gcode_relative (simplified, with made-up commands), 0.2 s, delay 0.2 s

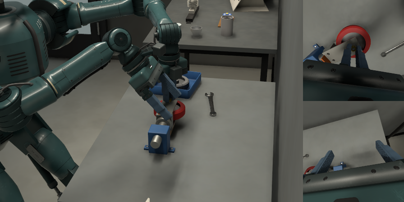R 618 -60 216, 62 15 -77, 23 -97 -1, 110. L 498 181 98, -1 0 -100, 45 89 0, 13. Base. Camera 1096 -1073 804, -41 79 -46, 89 45 -3

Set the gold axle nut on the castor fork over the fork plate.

T2 G91 G1 X0.0 Y0.0 Z0.0 A0.0 B0.0 C0.3 S0.4
